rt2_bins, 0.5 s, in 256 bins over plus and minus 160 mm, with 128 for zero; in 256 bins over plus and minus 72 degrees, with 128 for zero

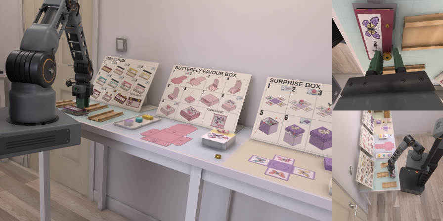R 363 283 41, 1 0 -100, 88 47 0, 27. Camera -195 -920 356, 66 71 -23, 74 -66 9

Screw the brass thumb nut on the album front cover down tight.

0 128 128 128 128 128 234 181
